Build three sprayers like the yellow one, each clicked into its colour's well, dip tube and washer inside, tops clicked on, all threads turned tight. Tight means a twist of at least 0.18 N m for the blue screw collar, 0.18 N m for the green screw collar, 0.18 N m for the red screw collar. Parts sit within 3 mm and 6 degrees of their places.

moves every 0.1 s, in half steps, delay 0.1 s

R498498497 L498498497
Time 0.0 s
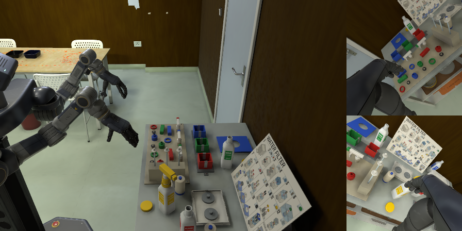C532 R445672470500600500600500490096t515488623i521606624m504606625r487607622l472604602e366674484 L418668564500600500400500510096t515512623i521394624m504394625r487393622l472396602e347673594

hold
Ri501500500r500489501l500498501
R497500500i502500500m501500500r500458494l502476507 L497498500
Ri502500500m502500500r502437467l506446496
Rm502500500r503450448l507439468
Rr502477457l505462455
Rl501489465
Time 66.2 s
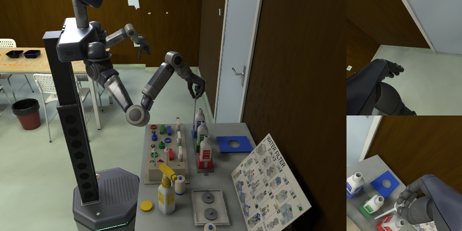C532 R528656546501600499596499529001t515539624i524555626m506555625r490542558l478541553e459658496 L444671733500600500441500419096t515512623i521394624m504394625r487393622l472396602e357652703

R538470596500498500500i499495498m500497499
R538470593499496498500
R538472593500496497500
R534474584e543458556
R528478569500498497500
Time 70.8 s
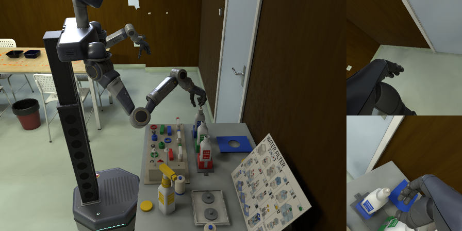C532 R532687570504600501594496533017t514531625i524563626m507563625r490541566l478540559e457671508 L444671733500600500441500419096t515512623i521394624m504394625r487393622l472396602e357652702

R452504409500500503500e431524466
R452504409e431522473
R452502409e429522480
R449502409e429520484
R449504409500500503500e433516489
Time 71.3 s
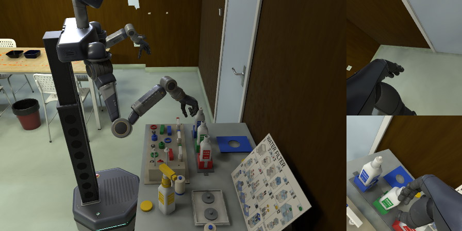C532 R519688545503600501594497533017t514531625i524563626m507563625r490540566l479539560e437678500 L444671733500600500441500419096t515512623i521394624m504394625r487393622l472396602e357652703

R452504409e436512494
R452502409e439510497
R450502408498500501500
R452504409e454510508
R452504409500500503500e472518526
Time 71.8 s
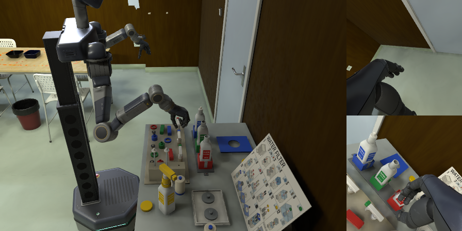C532 R506689520502600501594498533017t514531625i524563626m507563625r490540566l479539560e419682499 L444671733500600500441500419096t515512623i521394624m504394625r487393622l472396602e357652703

R453502411500500503500e487522537
R455504417e499518533
R460504428e504512522
R467510445e503506515
R480520465498500501500e504508519
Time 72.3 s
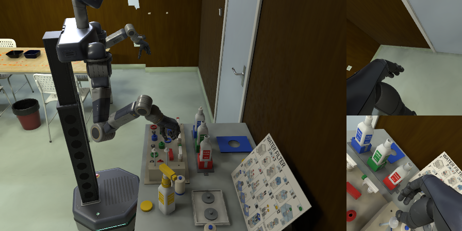C532 R494690497501600501594498533017t514531625i524563626m507563625r490540566l479539560e414687506 L444671733500600500441500419096t515512623i521394624m504394625r487393622l472396602e357652703

R490522483e504508522
R495514494498500501500e504504512
hold
hold
hold
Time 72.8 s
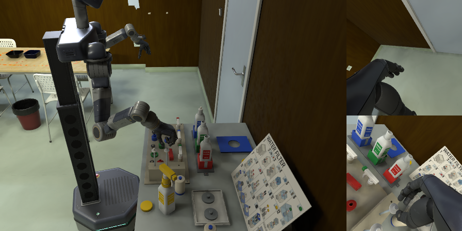C532 R491694493500600500594500533017t514531625i524563626m507563625r490540566l479539560e415689510 L444671733500600500441500419096t515512623i521394624m504394625r487393622l472396602e357652703

R500514500
R500530500t501505500i500495500m500496500
R497532500t501506500i500494500m500495500e502510530
R497524500t500506500i499493500m500495500e504508526
R498514501t500506500i499493500m500495500e503504515
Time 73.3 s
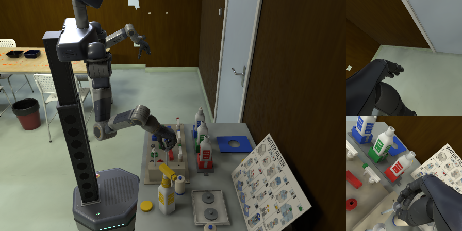C532 R491699493500600500594500533009t515535625i524559626m507559625r490540566l479539560e414690514 L444671733500600500441500419096t515512623i521394624m504394625r487393622l472396602e357652703

Rt500505500i500493500m500495500
Rt500501500m500495500
R498502497t501506498i499497499m499498499r500500499l500500499
Rt501510496i499497498m499498498r500500497l500500498
Rt501511496i499498498l501500497
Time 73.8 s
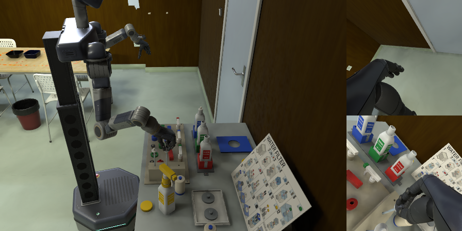C532 R491700493501600500594499533002t515537625i524553626m506555626r490540566l479539559e415691516 L444671733500600500441500419096t515512623i521394624m504394625r487393622l472396602e357652703

Rt501511497i499495498m500495498r500500497
Rm500494498r500500497l501501497
R497498500
R499486498r500500497l500500498
R499468498r500500497l500500498
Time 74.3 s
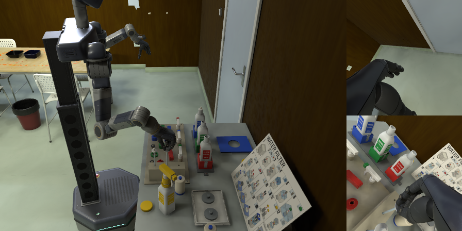C532 R491700493500600500594500533000t515539625i524552626m506556626r490540561l479540555e415691516 L444671733500600500441500419096t515512623i521394624m504394625r487393622l472396602e357652703

R499442498
R499424498
R499416498t501509497r500501499l500501499
R500414500
R509420513
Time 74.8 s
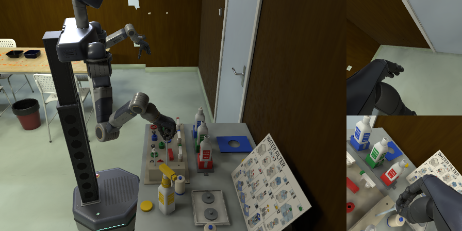C532 R491682493501600500594499533000t515539625i524552626m506556626r490541558l478540553e419686506 L444671733500600500441500419096t515512623i521394624m504394625r487393622l472396602e357652703

R524430527m500494497r500501499l500501499e535462450
R543446546e532460452
R559460561e534456455
R565466569e543456464
R567466572500500497500e558460481
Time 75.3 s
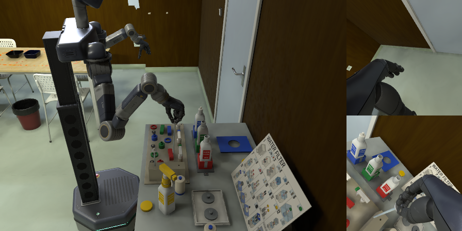C532 R502666504500600500594500533000t515539625i524552626m507556626r490542558l478541552e429675492 L444671733500600500441500419096t515512623i521394624m504394625r487393622l472396602e357652703

R567466572e568464495
R566466571e574462503
R566466571500500497500e573460509
R566466571
R566466571
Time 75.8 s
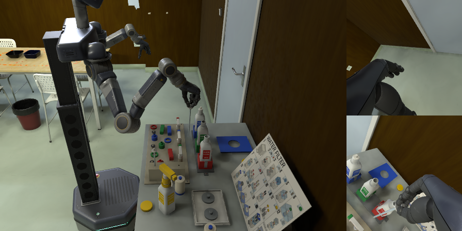C532 R521657524501600500594499534000t515539625i524552626m507556626r490542557l478541552e448664491 L444671733500600500441500419096t515512623i521394624m504394625r487393622l472396602e357652703

R566466571500500497500
R564466567
R560468563
R552474554
R539484543500500497500e532470524
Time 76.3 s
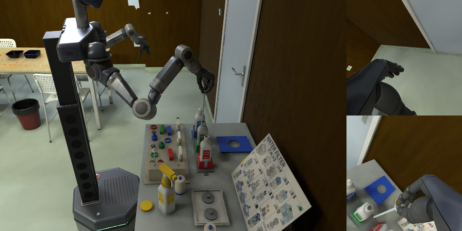C532 R539648543502600500594498534000t515539625i524552626m507556626r490542557l478541552e467651499 L444671733500600500441500419096t515512623i521394624m504394625r487393622l472396602e357652703

R523500525
R511514512
R502514503
R499506498
hold
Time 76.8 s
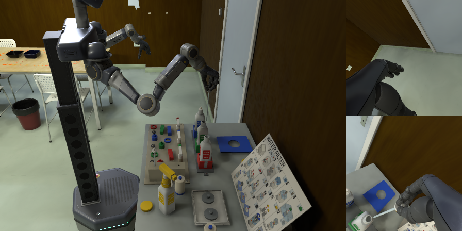C532 R544649549503600500594498534000t515539625i524552626m507556626r490542557l478541552e471648503 L444671733500600500441500419096t515512623i521394624m504394625r487393622l472396602e357652702

hold
R486502505
R475508510
R479518508
R487528502
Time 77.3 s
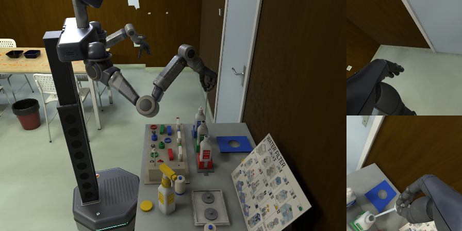C532 R541651550503600500594497534000t515539625i524552626m507556626r490542557l478541552e470650503 L444671733500600500441500419096t515512623i521394624m504394625r487393622l472396602e357652702

R494544499
R499560498
R499576498
R499586498
R497592500e461548504
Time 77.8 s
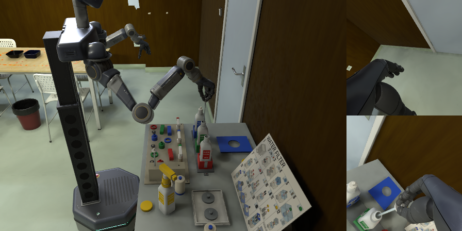C532 R540667551503600500594497534000t515539625i524552626m507556626r490542557l478541552e464660504 L444671733500600500441500419096t515512623i521394624m504394625r487393622l472396602e357652702

R497592500e461544504
R498586497
R498578497
R499562498
R497546500
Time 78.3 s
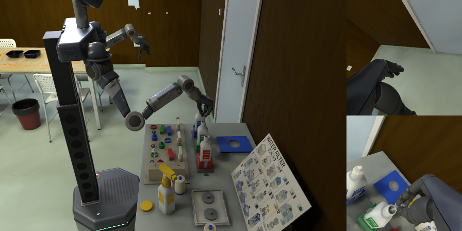C532 R540690551503600500594498534000t515539625i524552626m507556626r490542557l478541552e454672506 L444671733500600500441500419096t515512623i521394624m504394625r487393622l472396602e357652703

R497534500
R499524498t501507498i499497499m499495498
R499510498t500502499i500499499m500498499
Rt500499500i500501500m500501500
Rt500498500i500503500m500503500
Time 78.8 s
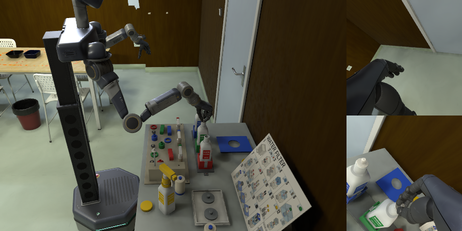C532 R540697551503600500594497534001t515538625i524552625m507556626r490542557l478541552e450675508 L444671733500600500441500419096t515512623i521394624m504394625r487393622l472396602e357652703

Rt500497500i500504500m500504500
Rt500496500i500505500m500504500
Rt500493500i501511500m500508500r500500503l500500502
Ri500511500m500506500r500499504l500500503
Ri499509500m500503500l500499503
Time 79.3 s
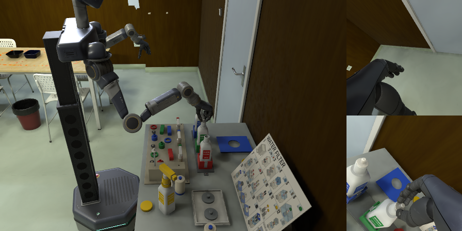C532 R540697551503600500594497534015t515532625i524561625m507564625r490542559l478541553e450676508 L444671733500600500441500419096t515512623i521394624m504394625r487393622l472396602e357652703

Rt500499500i499502500m500498500l501497504
R498486497500502500500i500498501m500498500r500500502l501498504
R496464498500510500500l501499504
R491450494500520500500i500498500r500500502l500500502
R481456484500532500500r500500502e506492495
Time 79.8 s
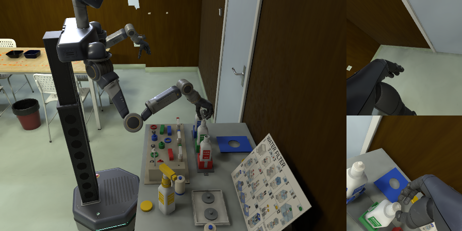C532 R540692550503600500596497529019t515530625i524564626m507564625r490541563l479539559e451675507 L444671733500600500441500419096t515512623i521394624m504394625r487393622l472396602e357652703

R465468469502542499500r500500502
R444484449502550499500r500500502
R427498434501556502500
R420504427501562502500
R416504425501564502500e447532512
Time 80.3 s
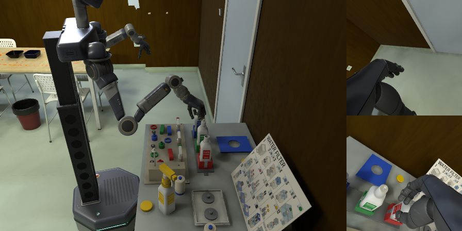C532 R527687538503600500599497484019t515530625i524563625m507564625r490541566l478539559e445679508 L444671733500600500441500419096t515512623i521394624m504394625r487393622l472396602e357652702

R413506425500564503500e448528513
R415506423500564503500e451526518
R415506423501564502500e454524521
R415506423502564503500e456520522
R415506423501564504500e460516524
